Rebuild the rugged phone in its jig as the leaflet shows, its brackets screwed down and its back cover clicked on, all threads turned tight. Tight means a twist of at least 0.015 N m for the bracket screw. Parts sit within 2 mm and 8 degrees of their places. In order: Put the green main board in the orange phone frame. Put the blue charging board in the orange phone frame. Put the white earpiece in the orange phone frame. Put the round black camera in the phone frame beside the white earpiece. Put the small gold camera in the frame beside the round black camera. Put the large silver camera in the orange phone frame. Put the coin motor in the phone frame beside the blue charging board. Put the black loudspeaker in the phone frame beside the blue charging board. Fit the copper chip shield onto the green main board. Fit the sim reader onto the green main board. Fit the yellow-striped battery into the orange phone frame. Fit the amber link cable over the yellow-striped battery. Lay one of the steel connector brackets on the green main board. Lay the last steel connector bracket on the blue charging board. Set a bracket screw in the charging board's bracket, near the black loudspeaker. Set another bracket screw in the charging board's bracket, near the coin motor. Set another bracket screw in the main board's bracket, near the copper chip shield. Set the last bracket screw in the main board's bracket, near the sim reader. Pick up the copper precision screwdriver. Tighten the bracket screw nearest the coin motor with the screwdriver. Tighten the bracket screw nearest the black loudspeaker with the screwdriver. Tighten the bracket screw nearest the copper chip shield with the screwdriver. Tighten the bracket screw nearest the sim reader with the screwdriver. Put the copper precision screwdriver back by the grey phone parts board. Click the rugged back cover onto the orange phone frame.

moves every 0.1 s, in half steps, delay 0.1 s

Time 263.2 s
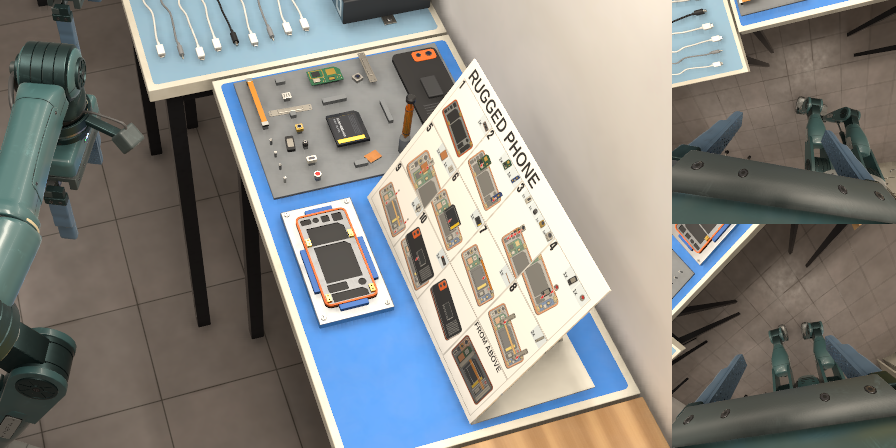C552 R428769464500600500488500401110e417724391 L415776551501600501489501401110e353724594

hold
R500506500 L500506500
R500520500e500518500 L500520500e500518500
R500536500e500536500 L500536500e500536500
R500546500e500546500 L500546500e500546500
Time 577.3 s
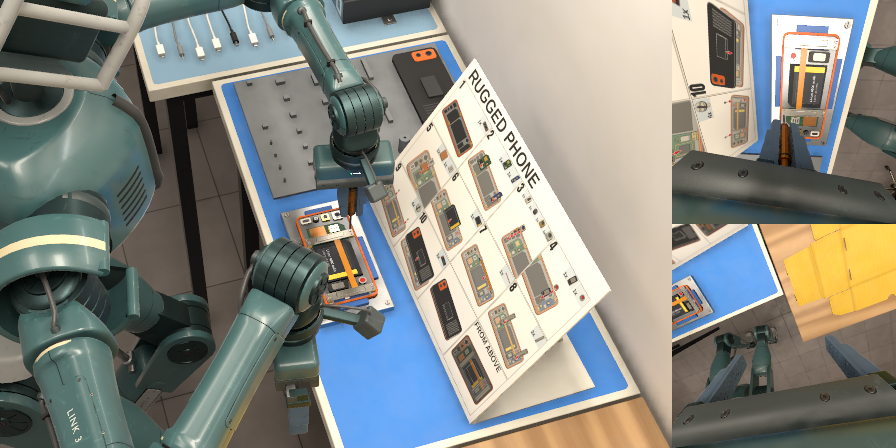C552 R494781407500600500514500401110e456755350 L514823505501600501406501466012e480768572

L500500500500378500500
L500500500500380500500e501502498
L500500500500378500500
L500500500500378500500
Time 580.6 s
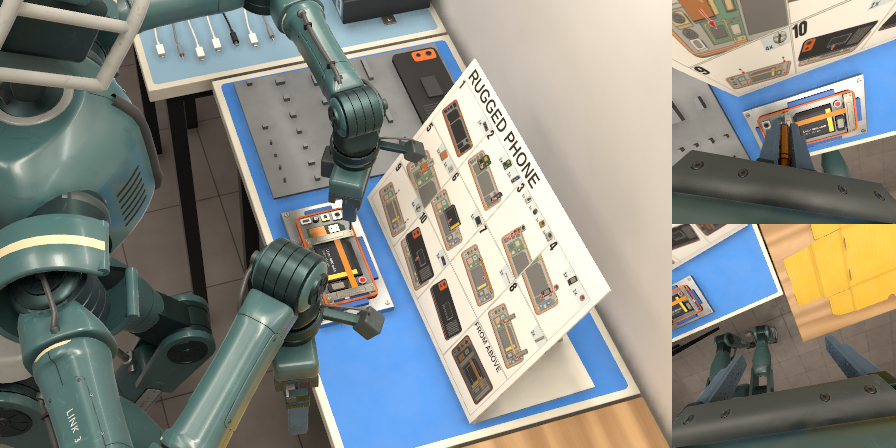C552 R494781407500600500514500401110e456755350 L514824505501600501466501406012e480770571

L500504500500624500500
L499504502502622501500e503486499
L499504502500622500500
L499504502500622500500
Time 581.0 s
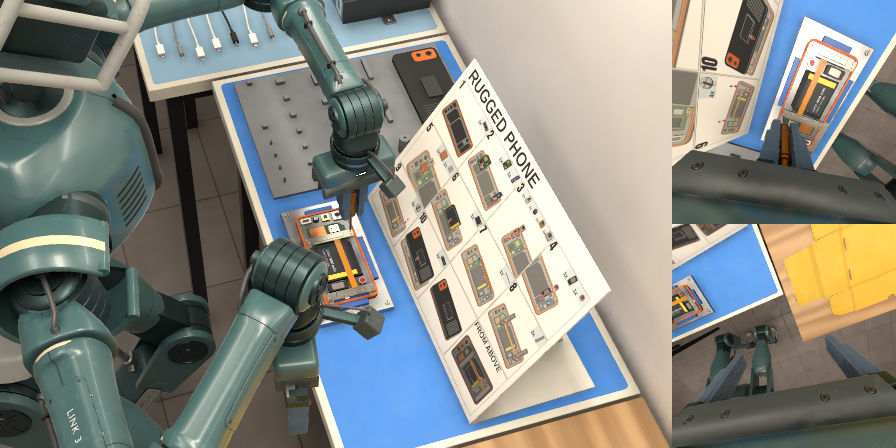C552 R494781407500600500514500401110e456756350 L514824505501600501406501467012e480768571

L500504500500624500500
L500504500502624501500e500494500
L500504500502624501500
L500504500500624500500
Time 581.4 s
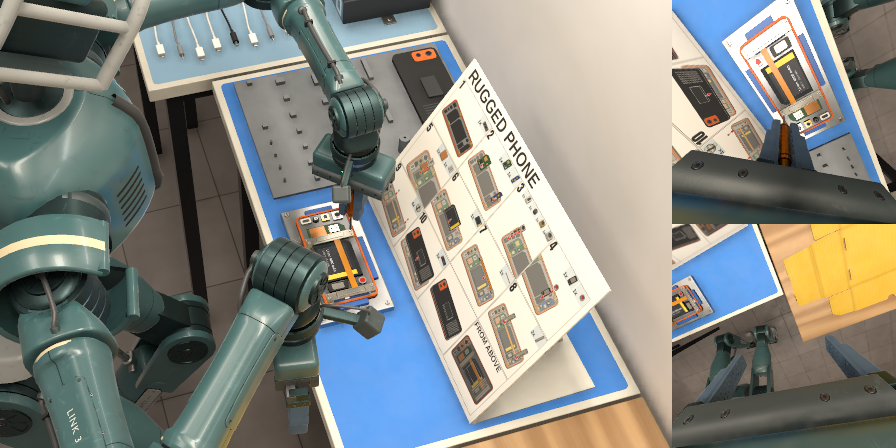C552 R494781407500600500514500401110e456755350 L514824505501600501416500554012e480767572

L499504502500622500500e498494504
L500504500500622500500
L500504500500620500500
L500504500500622500500
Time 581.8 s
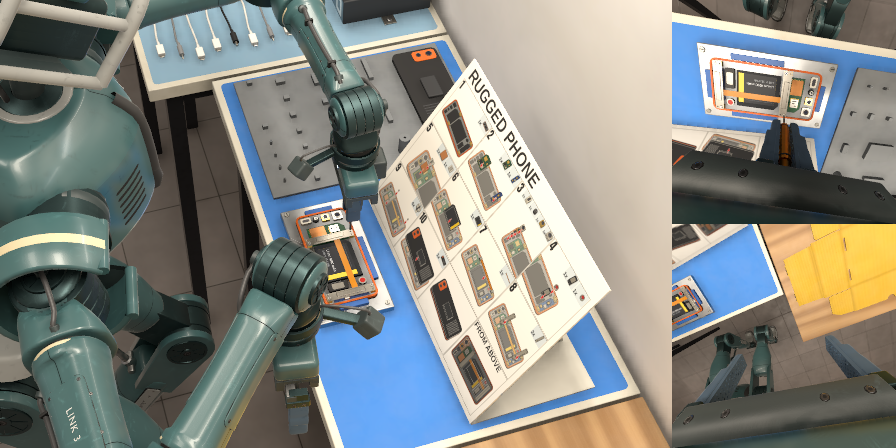C552 R494781407500600500514500401110e456755350 L514824505501600501489499599012e480766571

L500504500500622500500e498494504
L500504500500620500500
L500504500500614500500
L500504500500574500500
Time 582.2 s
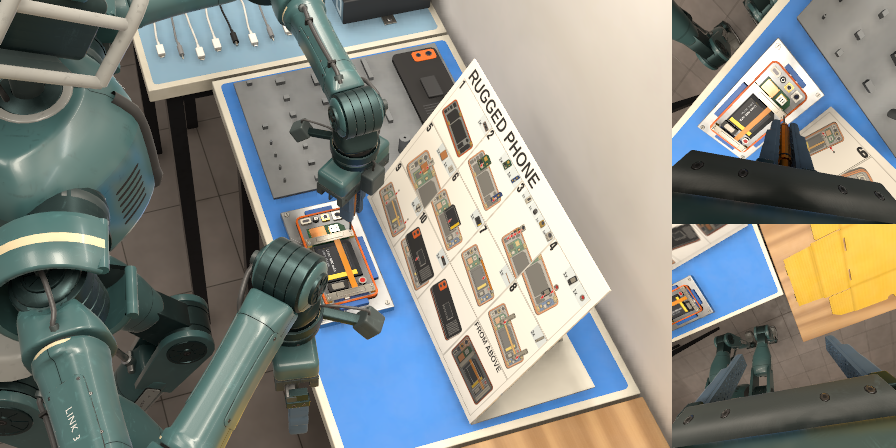C552 R494781407500600500514500401110e456755349 L514824505501600501577499564012e480765571

hold
L500504500500504500500
hold
L500502500
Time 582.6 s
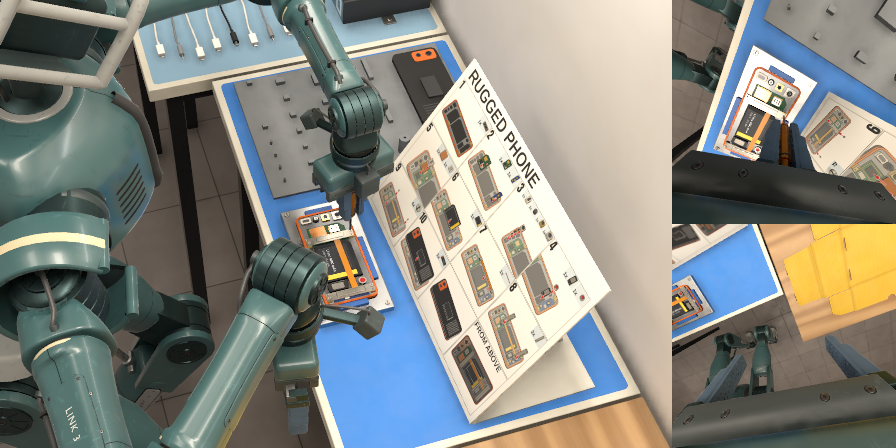C552 R494781407500600500514500401110e456755349 L514824505501600501584499554012e480765571

L500498500
L500496500500492500500
L500494500500450500500
L502496501500406500500
L502500501500384500500
